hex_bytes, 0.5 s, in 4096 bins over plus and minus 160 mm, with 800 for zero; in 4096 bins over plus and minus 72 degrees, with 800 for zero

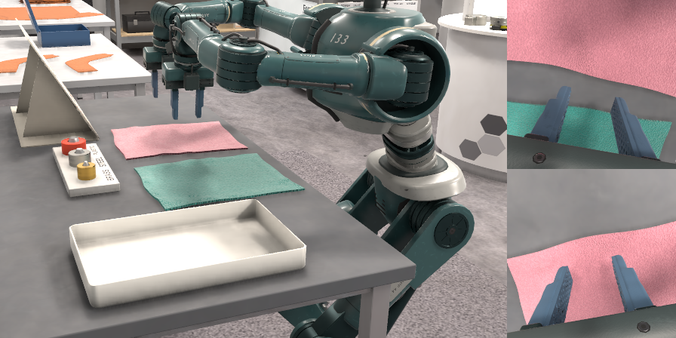R -230 412 1737, -6 98 17, 95 0 32, 44. L -151 407 1508, -7 98 20, 95 0 32, 45. Base. Camera 1316, 0 34 94, 100 -1 0

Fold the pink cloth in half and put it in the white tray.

75782EBB67FA80280F99A8A4802C02800800800986800800800
